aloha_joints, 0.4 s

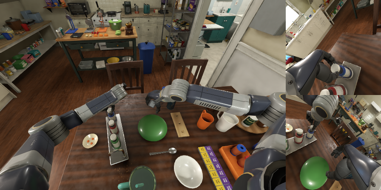R joints 44 85 -94 106 61 -57 39, 498 -89 289, 0 0 -100, 86 50 0, 56, tips 16 11 125, 24 83 126, 6 82 126, -10 40 66, -22 39 59. L joints 20 63 -81 67 28 -101 110, 580 186 182, -1 0 -100, -40 -92 0, 24, tips 16 -27 124, 23 -66 125, 6 -66 125, -10 -40 63, -21 -39 57. Torso joints 664. Base. Camera 115 -6 777, 70 -5 -71, -7 -100 0
[0.342, 1.102, -1.419, 1.175, 0.481, -1.767, 1.919, 0.25, 0.016, -0.027, 0.124, 0.023, -0.066, 0.125, 0.006, -0.066, 0.125, -0.010, -0.040, 0.063, -0.021, -0.039, 0.057, 0.772, 1.481, -1.644, 1.849, 1.071, -0.987, 0.682, 0.59, 0.016, 0.011, 0.125, 0.024, 0.083, 0.126, 0.006, 0.082, 0.126, -0.010, 0.040, 0.066, -0.022, 0.039, 0.059, 0.664, 0.000, 0.000, 0.000]

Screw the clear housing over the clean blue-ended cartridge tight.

[0.728, 1.145, -1.650, 1.503, 0.556, -1.175, 1.186, 0.09, 0.020, -0.069, 0.104, 0.020, -0.043, 0.117, 0.005, -0.045, 0.116, -0.010, -0.040, 0.059, -0.021, -0.039, 0.054, 0.771, 1.480, -1.645, 1.847, 1.071, -0.986, 0.681, 0.58, 0.016, 0.011, 0.125, 0.024, 0.083, 0.126, 0.006, 0.083, 0.126, -0.010, 0.040, 0.066, -0.022, 0.039, 0.060, 0.664, 0.000, 0.000, 0.000]
